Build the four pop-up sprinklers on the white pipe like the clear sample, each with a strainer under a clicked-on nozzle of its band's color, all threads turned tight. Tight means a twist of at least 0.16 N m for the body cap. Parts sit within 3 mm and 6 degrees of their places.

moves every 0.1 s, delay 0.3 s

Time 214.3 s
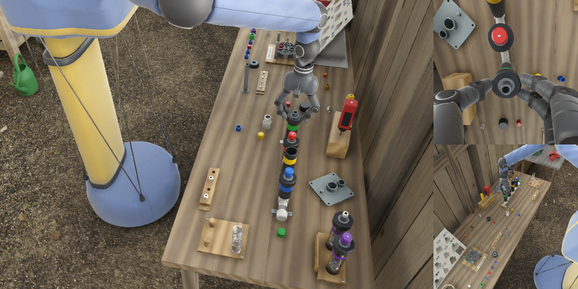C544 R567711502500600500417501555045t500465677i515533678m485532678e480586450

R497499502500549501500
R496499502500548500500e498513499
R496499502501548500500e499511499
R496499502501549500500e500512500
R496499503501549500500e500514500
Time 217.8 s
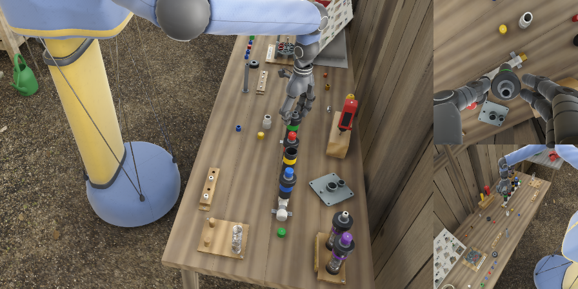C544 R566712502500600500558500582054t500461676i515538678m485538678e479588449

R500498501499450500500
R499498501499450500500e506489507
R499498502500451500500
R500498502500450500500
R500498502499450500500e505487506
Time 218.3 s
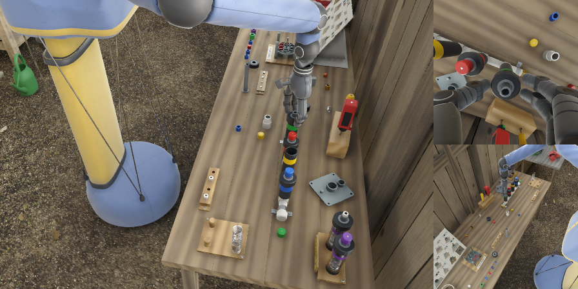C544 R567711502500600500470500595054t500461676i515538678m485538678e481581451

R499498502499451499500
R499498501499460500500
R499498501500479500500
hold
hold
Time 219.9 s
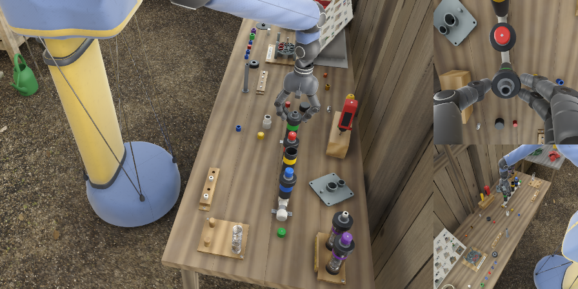C544 R567711502500600500410500543048t500463677i515534678m485533678e483575453

R498499500500549500500t500507499i500495500m500496499
R499499501500549500500t500513497i500490498m500491497
R498500501500549500500t500518495i500486497m500485496e499515498
R499499501501549500500i500488497
R498499501501549500500t500517496i500488497m500485496
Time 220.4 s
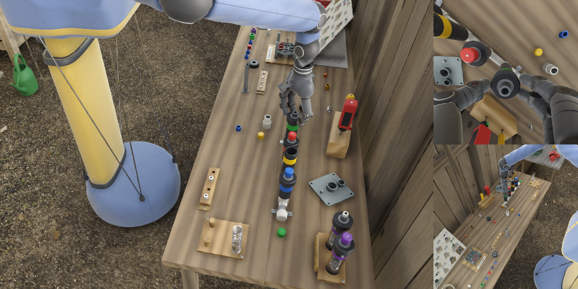C544 R567711502500600500476500597046t500463677i515531678m485532678e481583451

R498498501500549500500
R498499501500549500500e501511500
R498499502500549500500
R498498502500549500500
R498499502501550500500
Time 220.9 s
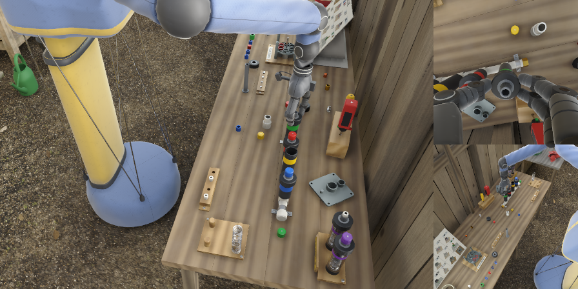C544 R567712502500600500562500578044t500464676i515531678m485532678e479589449

R498499502501549500500e498513499
R497499502500549500500
R498498502500550500500e500512501
R498499501500550500500m500482495
R498500500500544500500e499504500
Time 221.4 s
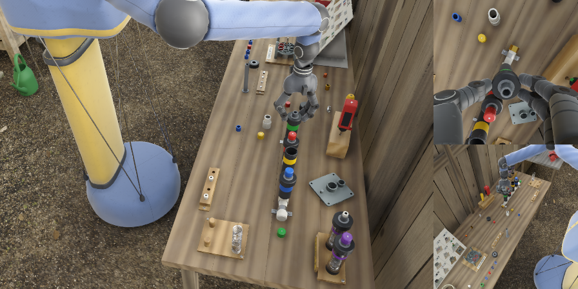C544 R567712502500600500600500499044t500466676i515531678m485533678e478595448

R497500499500533500500t500514496m500479494e502494501
R496500497500520500500m500482496
R495499496500510501500
hold
R495500498
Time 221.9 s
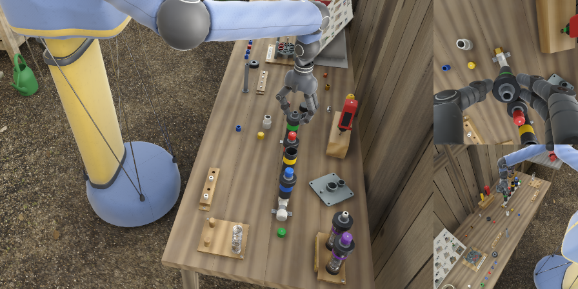C544 R568711503501600500579500438043t500466676i515528677m485535679e478596448

hold
R495499498t500507498i500495499m500491498
Rt500499500i500499500m500499500
R495498498t500498500i500501500m500501500
Rt500497500i500502500m500502500
R497492500t500497500i500501500m500503500e502492502
R498481501t500498500m500502500e502479502
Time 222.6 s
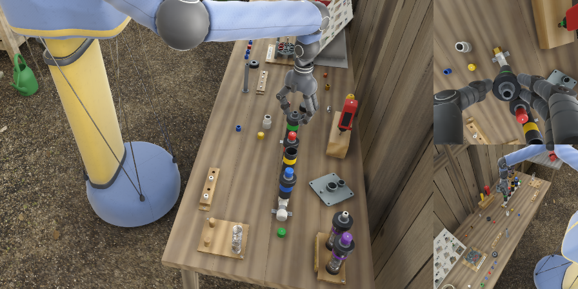C544 R567711503500600500577500436046t500465676i515530678m485536679e478596448

R499478501i500498499
R499487502i500502499
Ri500503500m500499499e503495503
hold
Ri500502501
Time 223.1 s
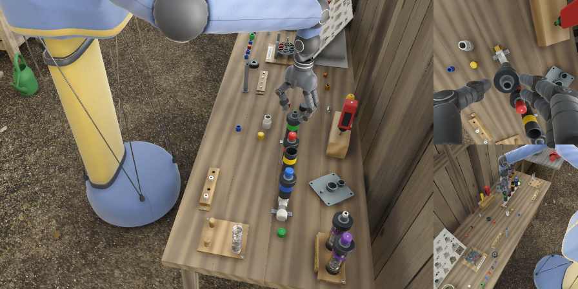C544 R566705502500600500576500435051t500462676i515533678m485538679e478589448

hold
Ri500501500
hold
R499497502
hold
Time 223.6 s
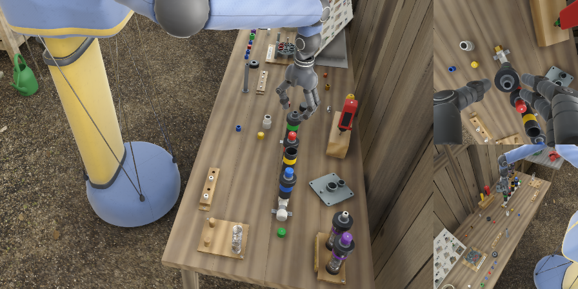C544 R566705502500600500576500435052t500462676i515536678m485537678e478588448

hold
hold
R497487500500497499500t500507500i500492500m500492500
R493477498500492499500t500511500i500488500m500488500e496476497
R483479492500476500500t500511500i500488500m500488500e489472491
R472488487499460500500t500501500i500499500m500499500e480480484
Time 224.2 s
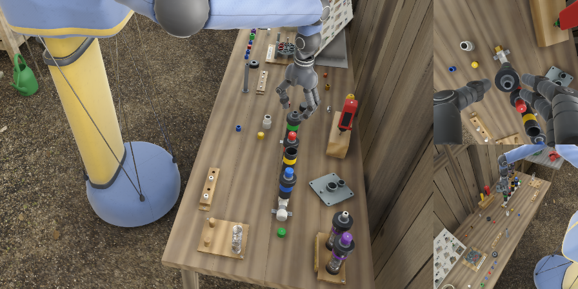C544 R566703502500600500577500437050t500464676i515535678m485536678e478587448

R464500482499453500500t500506499i500495499m500495499e474494479
R466503481500452500500t500500501i500499500m500499500e474493480
R466511482500451501500t500507499i500494499m500494499
R466514483499451500500t500501501i500499501m500498501
R468512484499454500500t500504499i500497500m500497500
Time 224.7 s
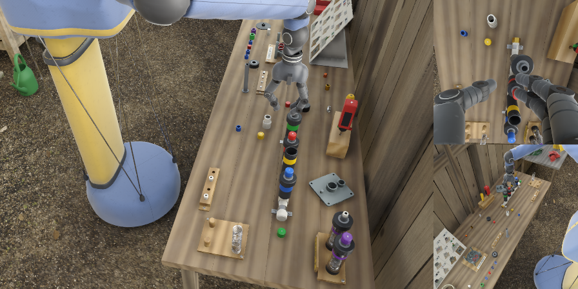C544 R552699495501600500600499499028t500474676i515525678m485525678e466576439

R469514485500457500500t500499501i500501501m500500501
R470515485500457500500
R468516484500455500500i500501500
R467517484499454500500
R469518483499455500500e476504487
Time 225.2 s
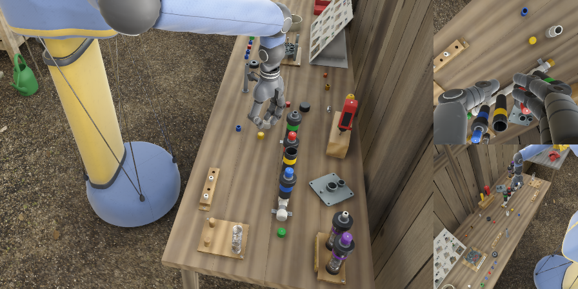C544 R536707486501600501566498575024t500476677i515523678m485523678e452578429

R469518484500455501500e477503488
R469518485500456501500e478504489
R469519485500456500500e480505491
R470520484500456500500e480504491
R469520484500456500500
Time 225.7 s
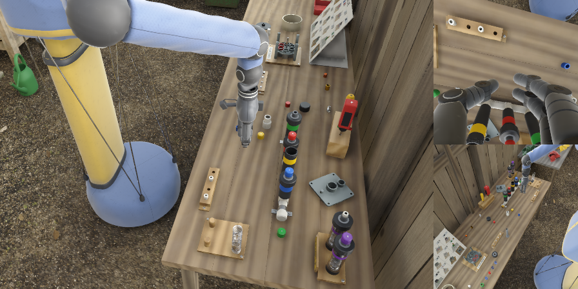C544 R519718477500600502489498599025t500476677i515523678m485523679e439580423

R469521484499455500500
R469522484499456500500
R472521486500460500500e478515492
R476519489500466500500
R482515491499474500500
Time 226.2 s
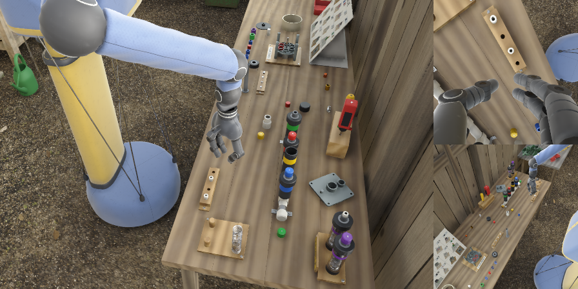C544 R504728468498600502424498565025t500476677i515523678m485523679e430582419

R488511494499482500500
R493507498499491500500
R497502500500497500500
hold
R499498501
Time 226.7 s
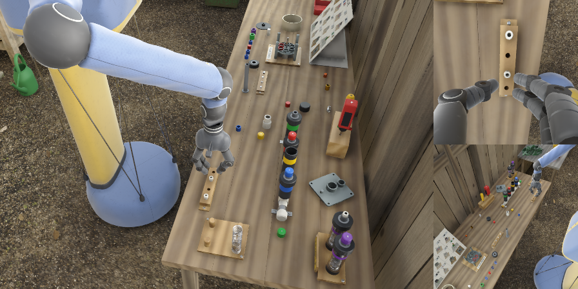C544 R494738463497600501402497521025t500476677i515523678m485523679e422587416

Rt500503500i500498500m500496500
R499504501t500506500i500495500m500494500e499507499
R499511501m500494500
R499513501t500506500i500495500m500494500
R499512501t500506500i500495500m500494500
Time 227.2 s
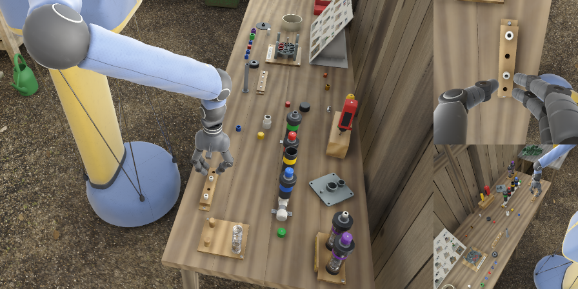C544 R494739463497600501402497520020t500478677i515521678m485520679e422588416

R500510502t500506500i500495500m500494500e495519499
R499507502t500506500i500495500m500494500e491522498
R498504500t500501500i500499500m500494500
Rt500502499i500498499m500498499
Rt500504498i500495498m500498498
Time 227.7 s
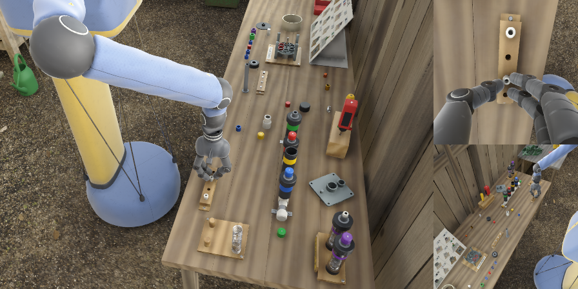C544 R494746463497600501402497520005t500486677i515516679m485512679e421595416

hold
Ri500494498m500498499e503497501
R499494501m500499500
R499487502
R501476503
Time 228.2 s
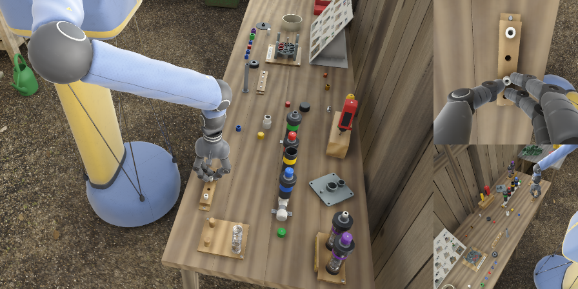C544 R494746463498600501402497520002t500487676i515516679m485508677e421595416

R505464505
R514458510
R523458515e516485504
R533460520e528485509
R537463523e533486511
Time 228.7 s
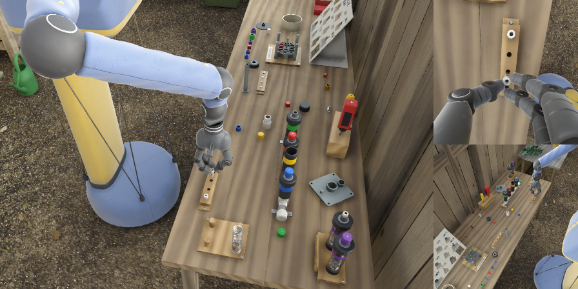C544 R497732465498600501402498520002t500487676i515516679m485507677e419590415

R539468525e536487513
R540470525e539486516
R541472525
R541475526
R542477526
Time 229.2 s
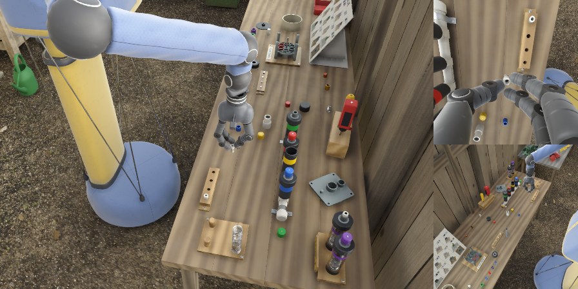C544 R517714476498600501402498520002t500487676i515516679m485507677e437582422

R543477526
R544478527
R544480528e541491528
R544482528e539490529
R544483527
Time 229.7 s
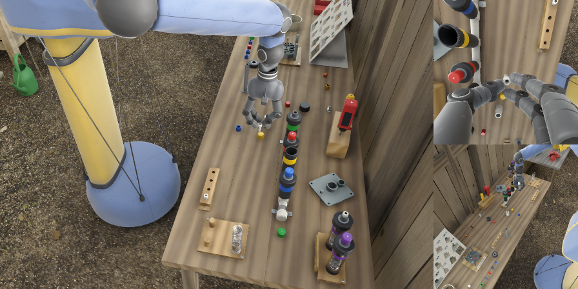C544 R540702489497600501402497520002t500487676i515516679m485507677e458577433

R539487524
R533490521
R523496515
R515499510
R508500506
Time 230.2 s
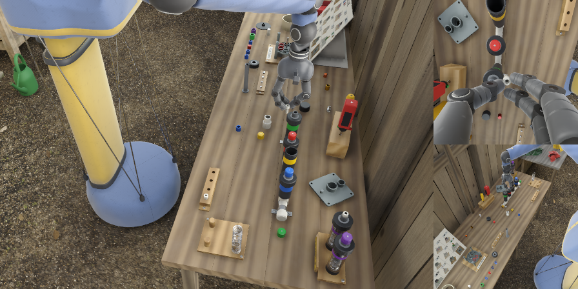C544 R563696502497600501402497520002t500487676i515516679m485507677e477573448

hold
hold
hold
R500500501499500501500e507496508
R502503501498500502500e512492514
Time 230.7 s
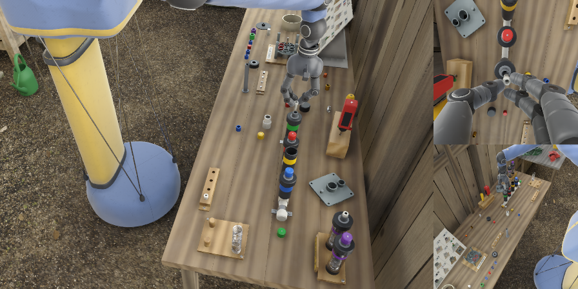C544 R567696504497600501402497520002t500487676i515516679m485507677e481574452

R502507501498500502500e511497512
R500509501e508501508
R498511501e505503505
R498511500e503508502
R499509501e503509502
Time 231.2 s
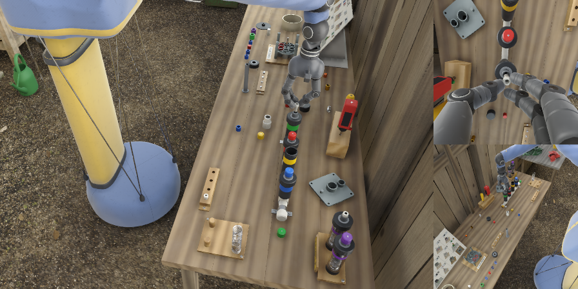C544 R568699504495600499402495520002t500487676i515516679m485507677e485571456

R499505501
R499502502
hold
hold
hold
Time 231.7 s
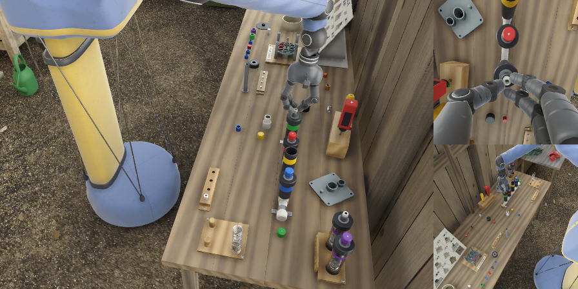C544 R568704504495600499402495520002t500487676i515516679m485507677e485573457

hold
R499499501
R499500501
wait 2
R498498501
hold
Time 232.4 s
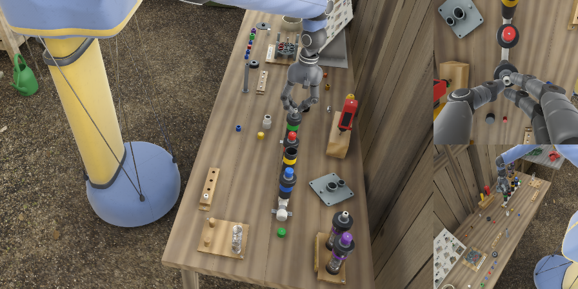C544 R568704504495600499402495520002t500487676i515516679m485507677e485573457

Rt500502499i500495498
R499499501t500501500i500498499
Rt500499500i500501500m500501500
R499500501t500498500i500502500m500503500
Rt500497500i500504500m500504500
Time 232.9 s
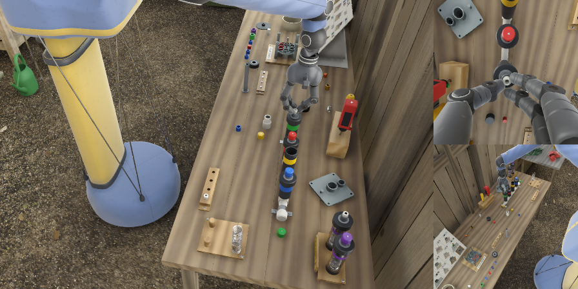C544 R568704504495600499402495520002t500487677i515516678m485507677e485573456

R499499501t500496500i500504500m500505500
R499495501t500486500i500511500m500515501
R499485500t500484500i500513500m500519501
R498475497i500508500
R496469484t500494500
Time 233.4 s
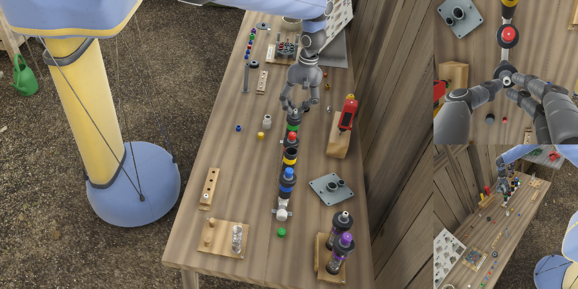C544 R568704504495600499402495520015t500481677i515522679m485514677e485573456

R493468469
R490476457
R490486452e479495481
R490496450e479497482
R490500450
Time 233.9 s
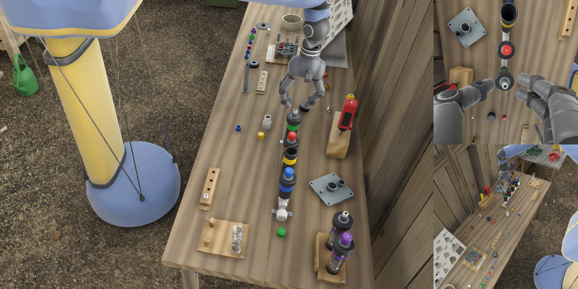C544 R565691491495600499402496520039t500468677i515530679m485530678e477566449

R490505450
R489508451500500500500
R489511452500500499500
R490513452e486510488
R490516452e489509491
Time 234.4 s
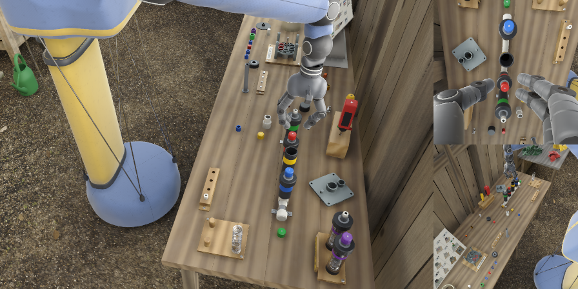C544 R560692464495600499402495520039t500468677i515530679m485530678e465567439

R490518455
R491522456
R491524457500500499500
R491528459
R492530461e499528497
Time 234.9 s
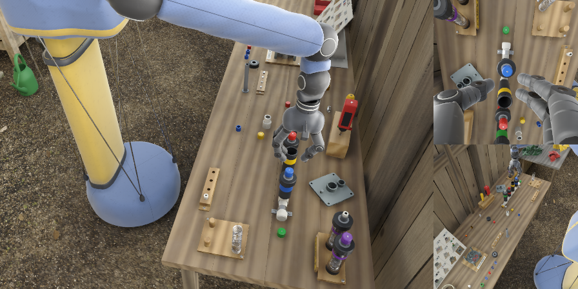C544 R555702438495600500402496520039t500468677i515530679m485530678e458572433

R492535465e502532499
R492539468
R494542474
R495543480500500499500
R497539487
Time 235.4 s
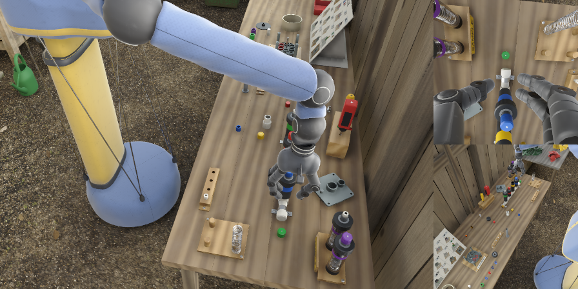C544 R551721417496600501402496520039t500468677i515530679m485530678e457585432

R498532493
R499524498
R498516501
R499507501
hold
